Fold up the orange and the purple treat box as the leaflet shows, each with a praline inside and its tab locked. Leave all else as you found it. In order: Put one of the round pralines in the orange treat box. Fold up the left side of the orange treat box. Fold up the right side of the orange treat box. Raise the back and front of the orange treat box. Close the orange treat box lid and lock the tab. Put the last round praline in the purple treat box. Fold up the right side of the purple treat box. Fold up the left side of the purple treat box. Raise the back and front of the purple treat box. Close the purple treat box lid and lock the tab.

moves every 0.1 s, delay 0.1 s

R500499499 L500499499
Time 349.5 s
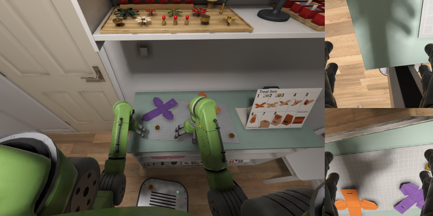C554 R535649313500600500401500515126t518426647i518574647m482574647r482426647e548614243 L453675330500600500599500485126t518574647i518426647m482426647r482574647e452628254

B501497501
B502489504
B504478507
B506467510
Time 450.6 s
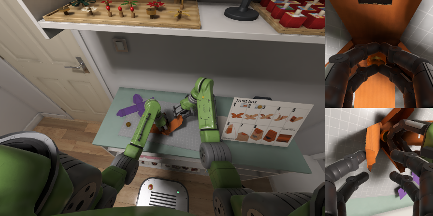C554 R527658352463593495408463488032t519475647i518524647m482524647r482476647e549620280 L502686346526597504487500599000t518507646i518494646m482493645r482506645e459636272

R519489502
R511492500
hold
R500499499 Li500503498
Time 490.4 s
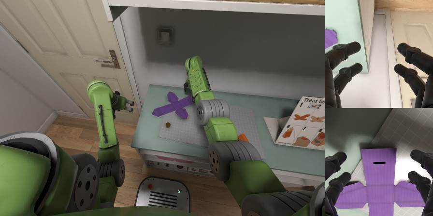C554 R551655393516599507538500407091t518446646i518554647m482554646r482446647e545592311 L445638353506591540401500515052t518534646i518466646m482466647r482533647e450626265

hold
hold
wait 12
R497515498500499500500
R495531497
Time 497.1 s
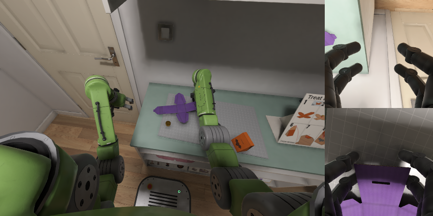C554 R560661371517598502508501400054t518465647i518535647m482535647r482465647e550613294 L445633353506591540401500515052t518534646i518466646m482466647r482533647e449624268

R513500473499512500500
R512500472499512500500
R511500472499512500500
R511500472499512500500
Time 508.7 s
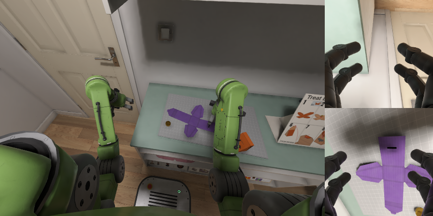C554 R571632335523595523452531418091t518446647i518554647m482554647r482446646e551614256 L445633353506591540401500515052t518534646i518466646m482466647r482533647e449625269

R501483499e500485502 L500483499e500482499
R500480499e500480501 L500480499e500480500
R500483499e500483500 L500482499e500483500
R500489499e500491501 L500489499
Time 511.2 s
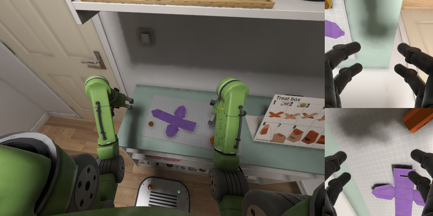C554 R571632335523595523452531418091t518446647i518554647m482554647r482446646e551614256 L445633353506591540401500515052t518534646i518466646m482466647r482533647e449624269

hold
L502502498499501500500
L521514495493504501500
L541527491487508503500
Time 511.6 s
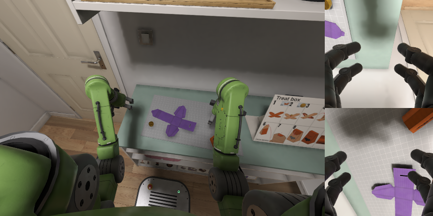C554 R572632335523595523452531418091t518446647i518554647m482554647r482446646e552614256 L446633353506592540401500515052t518534646i518466646m482466647r482533647e450624268

L550533489485510504500
L551535489484511504500
L548534490485510504500
L544531490486509504500
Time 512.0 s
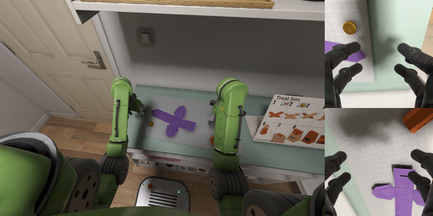C554 R571632335523595523452531418091t518446647i518554647m482554647r482446646e551614256 L462645349505598522404499526052t518534646i518466646m482466647r482533647e454622270

L536525491489508503500
L526518493493506502500
L513509496496503501500
hold
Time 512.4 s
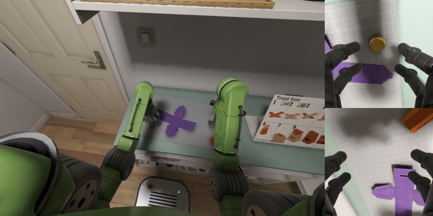C554 R571632335523595523452531418091t518446647i518554647m482554647r482446646e551614256 L480659344500600501408499539052t518534646i518466646m482466647r482533647e459620274

hold
hold
hold
hold
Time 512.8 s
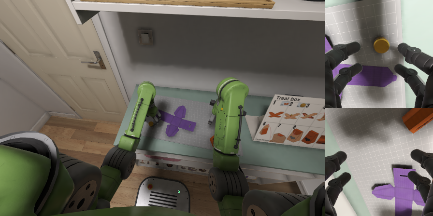C554 R571632335523595523452531418091t518446647i518554647m482554647r482446646e551614256 L481659344500600500408500540052t518534646i518466646m482466647r482533647e459620275

Re500501501 L499515500500502500500e498498495
L497530500500503500500
L496530501501503500500
L497522501501503499500
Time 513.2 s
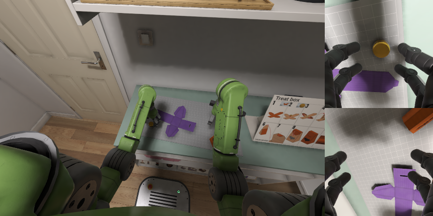C554 R571633335523595523452531418091t518446647i518554647m482554647r482446646e551616256 L481666345500600499409500542052t518534646i518466646m482466647r482533647e458622273

L498515500
L498510499501501500500
hold
L500501499
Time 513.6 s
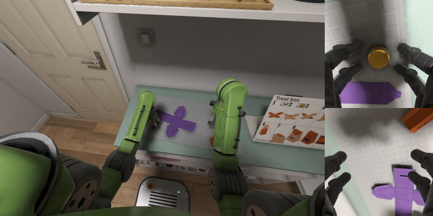C554 R571633335523595523452531418091t518446647i518554647m482554647r482446646e551615256 L480674345500600500411500545052t518534646i518466646m482466647r482533647e458626272

hold
hold
Lt500497500i500502500m500503500r500497499
Lt500495500i500505500m500505500r500494499
Lr500495500
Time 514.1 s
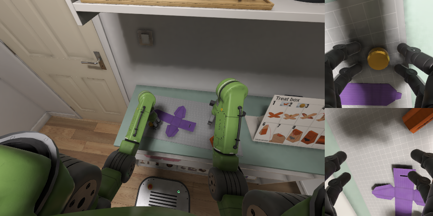C554 R571633335523595523452531418091t518446647i518554647m482554647r482446646e551615256 L480674345500600500411500545050t518533646i518467646m482467647r482532646e458626272

Lt500495500i500505500m500505500r500496500
Lt500495500i500505500m500505500r500496500
Lt500495500i500505500m500505500r500495500
Lt500495500i500504500m500505500
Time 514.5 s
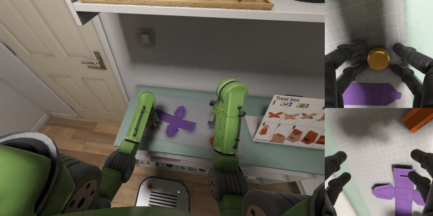C554 R571633335523595523452531418091t518446647i518554647m482554647r482446646e551615256 L480674345500600500411500545038t518526647i518473646m482473647r482527646e458626272

Lt500495500i500504500m500505500r500496500
Lt500495500i500504500m500505500r500495500
Lt500495500i500504500m500505500
Lt500495500i500504500m500505500r500496500
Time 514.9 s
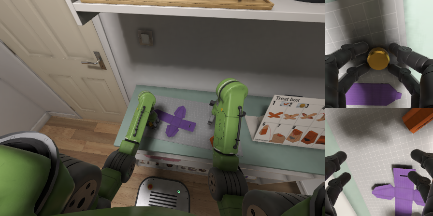C554 R571633335523595523452531418091t518446647i518554647m482554647r482446646e551615256 L480674345500600500411500545027t518520646i518477646m482479647r482521646e458626272

Lt500495500i500504500m500505500r500496500
Lt500495500i500504500m500505500r500496500
Lt500495500i500504500m500505500r500496500
Lt500495500i500504500m500505500r500496500
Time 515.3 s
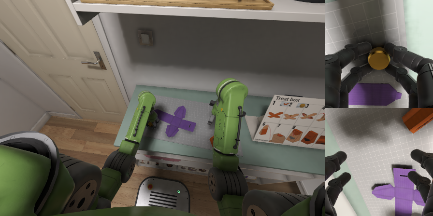C554 R571633335523595523452531418091t518446647i518554647m482554647r482446646e551615256 L480674345500600500411500545016t518514646i518482646m482484647r482517646e458626272

Li500504500m500502500r500495500
Li500504500m500500499r500495500
Li500504500m500500499r500501500
Li500504501
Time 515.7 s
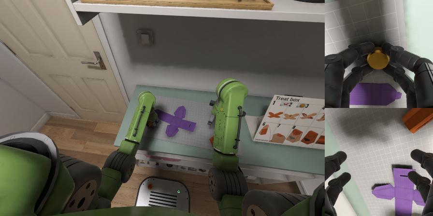C554 R571633335523595523452531418091t518446647i518554647m482554647r482446646e551615256 L480674345500600500411500545008t518510647i518486646m482485647r482514647e458626272

Lt500497499i500503499m500506498r500495498
Lt500494497i500507496m500511496r500489496
Lt500493497i500508496r500488496
Li500507497
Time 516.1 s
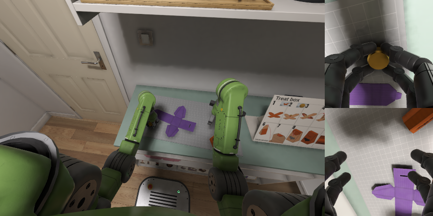C554 R571633335523595523452531418091t518446647i518554647m482554647r482446646e551615256 L480674345500600500411500545003t519509646i518489645m482487646r482512646e458626272

hold
Lm500509497
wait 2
R498504503499508501500 L507484500i500507497m500510496r500490496
R496508508498515503500 L517470502t500495498
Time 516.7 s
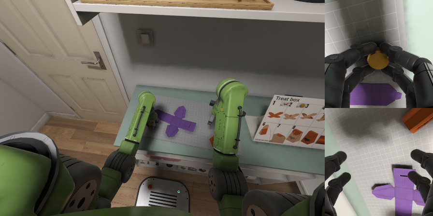C554 R571633335523595523452531418091t518446647i518554647m482554647r482446646e551615256 L480674345500600500411500545002t519508645i518489645m482487646r482511646e458626272

R495510510498518503500 L530475504i500508497m500511496r500489496
R496510510498518503500 L540488506t499494497i500509496m500512495r500488495
R496510510498518504500 L544495506t499494497i500510496
R496509510499518504500 L545498506m500512495
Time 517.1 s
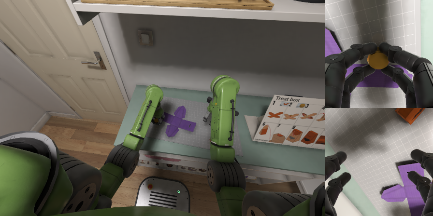C554 R570637339524596514432526431091t518446647i518554647m482554647r482446646e551614263 L492665347500600500411500545001t519507645i518490645m482488646r482511646e463620277

R496509509499518504500 L545499505
R495509509499518504500 L545499505
R496508509499518504500 L545503506
R496507509500518504500 L541508506e523498516
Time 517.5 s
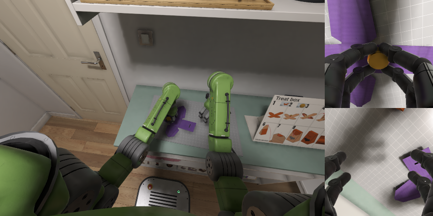C554 R568641343520598505415520452091t518446647i518554647m482554647r482446646e551613270 L511665349500600500411500545001t519507645i518490645m482488646r482511646e472616285

R495506509500518504500 L525513503e514504509
R495503509500518504500 L508517500e504508502
R495500509501517504500e501495508 L499515499e499508499
R495500508501518504500 L497511498
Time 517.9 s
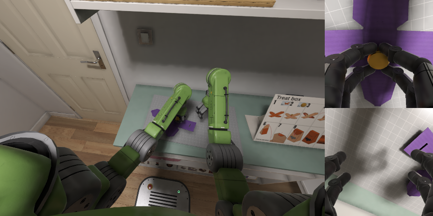C554 R566643347515599499404515477091t518446647i518554647m482554647r482446646e551609276 L523669351499600500411500545001t519507645i518490645m482488646r482511646e478615288

R496499509501518504500 L498506499
R496499509501518504500 L499504499
R496500509502518504500
R496500509502518503500 L500500499
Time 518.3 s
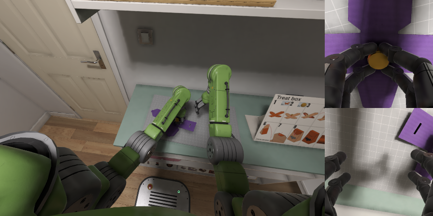C554 R564643351509600497400509504091t518446647i518554647m482554647r482446646e553607281 L523673351500600500411500545001t519507645i518490645m482488646r482511646e478617288

R496501509502517503500
R495505509502517504500
R495513508503517504500
R496520507503516503500
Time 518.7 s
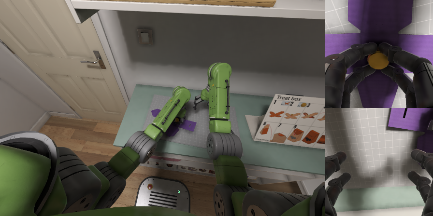C554 R562644356503600498405504531091t518446647i518554647m482554647r482446646e554608285 L523673351500600500411500545001t519507645i518490645m482488646r482511646e478617288

R498525504502510501500
R499524500
R499515498
hold
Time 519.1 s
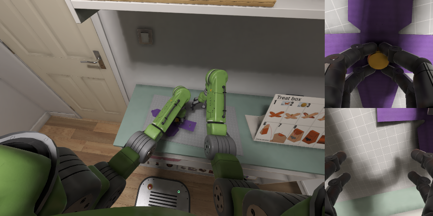C554 R561654358500600500411500545091t518446647i518554647m482554647r482446646e554618286 L523673351500600500411500545001t519507645i518490645m482488646r482511646e478617288

hold
R500499499
Li500509496
Lt499499499i500504498m500507497r500493497
Lt499508501i500496500m500498500r500503500
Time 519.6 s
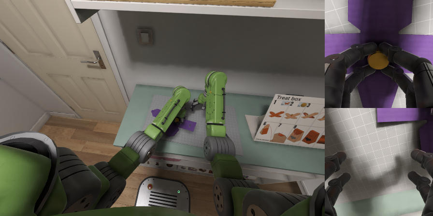C554 R561656358500600500411500545091t518446647i518554647m482554647r482446646e554619286 L523673351500600500411500545001t519507645i518490645m482488646r482511646e478617288

Lt499513502i500490502m500492501r500509501
Lt500514502i500488502m500491501r500510501
Lt500511501m500492501r500510501
Lt500504500i500496500m500496500r500504500
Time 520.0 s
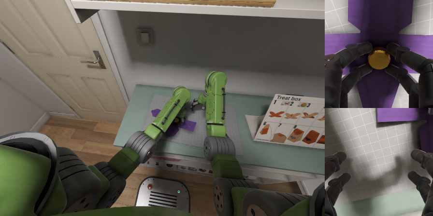C554 R561656358500600500411500545091t518446647i518554647m482554647r482446646e554619286 L523673351500600500411500545023t518520647i518481647m482481647r482519647e478617288

Lt500500499m500499500
L499496499t500498500r500499500
L499479499
L499464499
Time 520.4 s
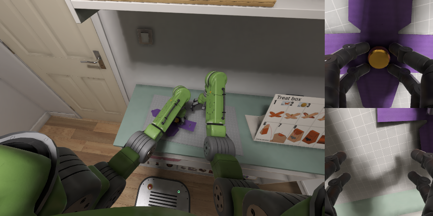C554 R561656358500600500411500545091t518446647i518554647m482554647r482446646e554619286 L523671351500600500411500545027t518521646i518479647m482479647r482522647e478617288

R499499499 L500472500
L499490499
L499498499
hold
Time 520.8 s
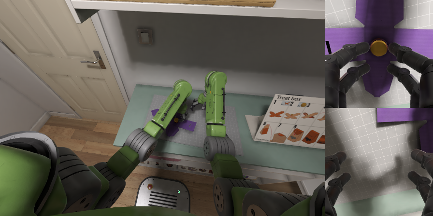C554 R561656358500600500411500545091t518446647i518554647m482554647r482446646e554619286 L523662351500600501411500545026t518521647i518479647m482479647r482521647e478612289

R496500500499500501500t500502500i500498500m500497500r500503500 L497500501t500503500i500498500m500498500r500502500
R481502508496500502500t500507500i500492500m500491500r500509500e495490515 L483502507t500508500i500492500m500492500r500508500
R465504517493500503500t500511500i500489500m500488500r500513500e489478525 L469504514t500512500i500489500m500488500r500512500e494503503
R456504521491500504500i500489500m500488500r500513500e486473532 L461506519e485507507
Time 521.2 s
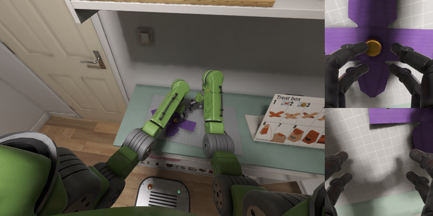C554 R556657361498600496411500545083t518450647i518550647m482549647r482451646e553618288 L518663354500600500411500545035t518526647i518475647m482475647r482525647e477613289

R454505521491500505500t500506500i500490500m500495500r500505500e485474532 L460506519
R456507520492500505500t500504500i500495500m500495500r500505500 L461506518m500498500r500502500
R462509517494500504500t500505500i500496500 L464504516i500499500
R476513510497500503500t500503499i500488498m500487499r500512499 L471503513
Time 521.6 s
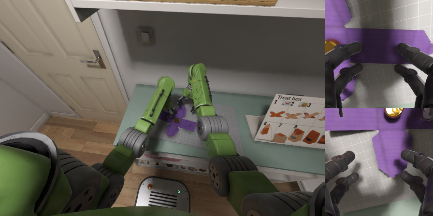C554 R538660369492598482411501545064t518459647i518539647m482541647r482460646e547606302 L502665362501600500411501545050t518533647i518468647m482467647r482533647e471615291

R489515503499501502500t500501500i500499500m500498500r500501500 L479503509
R497510499t500501500 L489501504
R500503499 L496499500
hold
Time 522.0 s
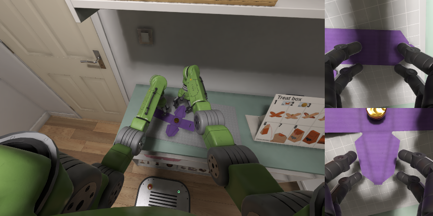C554 R533665371490597479411501545059t518461647i518537647m482536646r482464646e544603307 L494667365501600500411501545050t518533647i518467647m482467647r482533647e468616293

L500499499
Rt500510500i500490500m500510500r500490500
Rt500513502i500493502m500512500r500488500
Rt500513502i500493502r500490500
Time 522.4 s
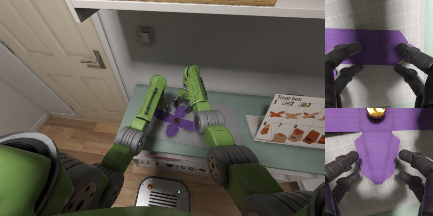C554 R533665372490597480411500545051t518467647i518534647m482542647r482458647e544603307 L494666365500600500411500545050t518533647i518467647m482467647r482533647e467616293

Rt500514501i500493502
Rt500516499i500491501
Rt500515498i500490500
Ri500489499
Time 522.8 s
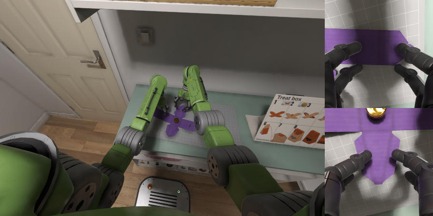C554 R533665372490597480411500545023t518486648i518525649m482549647r482451646e544603307 L494666365500600500411500545050t518533647i518467647m482467647r482533647e467616293

Ri500488498
Ri500489498
Ri500491498
hold
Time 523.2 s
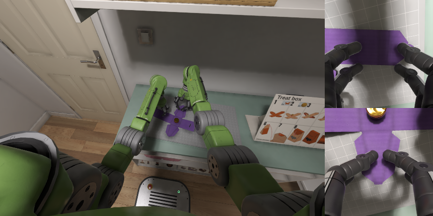C554 R533665372490597480411500545004t518492647i518512648m482549647r482451646e544603307 L494666365500600500411500545050t518533647i518467647m482467647r482533647e467616293

hold
hold
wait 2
R500498497
hold
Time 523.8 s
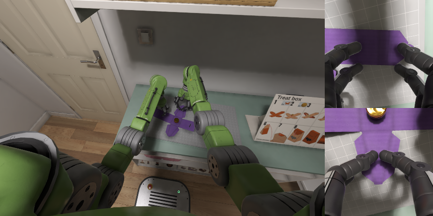C554 R533665372490597480411500545000t518492647i518509647m482549647r482451646e544603307 L494666365500600500411500545050t518533647i518467647m482467647r482533647e467616293

hold
hold
R499505497 L500510499
R498512495 L499519499
